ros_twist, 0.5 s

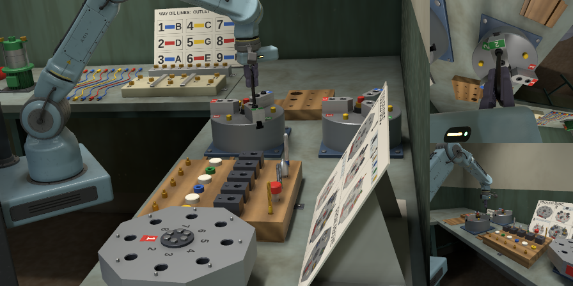R 571 -219 197, 1 -1 -100, -99 16 -1, 7. Base. Camera -163 -1643 622, 37 86 -35, 90 -42 -9

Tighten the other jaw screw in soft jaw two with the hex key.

twist: {linear: {x: -0.003, y: -0.004, z: 0.000}, angular: {x: -0.01, y: 0.00, z: 0.97}}
gripper: {position: 0.000}
cmd_vel: {linear: {x: 0.000, y: 0.000}, angular: {z: 0.000}}
